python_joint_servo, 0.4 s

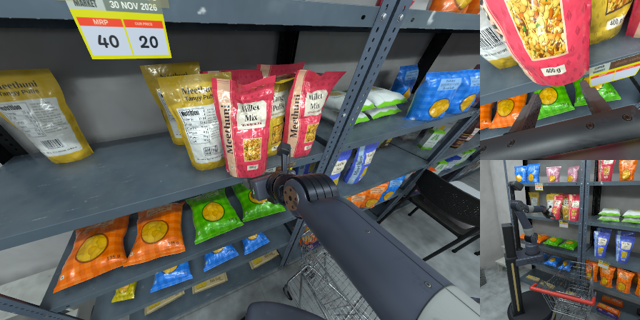R joints -31 -17 114 7 28 -9, 377 204 1270, 67 47 -57, 57 -82 1, 66. Torso joints 574. Base. Head 13 38. Camera 24 174 1613, 77 18 -61, 23 -97 0
arm.servo_j([-0.536, -0.296, 1.988, 0.122, 0.495, -0.155])
arm.gripper.move(0.066)
torso.move(0.574)
base.move(0.000, 0.000, 0.000)
head.move(0.235, 0.657)

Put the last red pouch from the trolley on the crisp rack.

arm.servo_j([-0.545, -0.221, 1.940, 0.113, 0.468, -0.142])
head.move(0.232, 0.657)
